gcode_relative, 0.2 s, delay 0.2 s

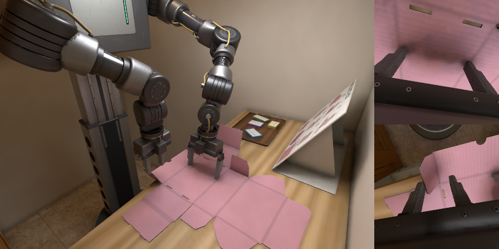R 418 -69 71, -12 3 -99, -6 100 4, 46. L 498 80 16, 1 -17 -99, 100 7 0, 110. Base. Camera 887 -366 488, -65 62 -45, 70 71 -3

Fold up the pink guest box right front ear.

T1 G91 G1 X-0.8 Y11.7 Z-4.0 A2.1 B0.9 C0.3 S26.4
T2 G91 G1 X0.0 Y0.0 Z0.0 A0.0 B0.0 C0.0 S110.0
M100 (base) -0.1 0.0 0.1
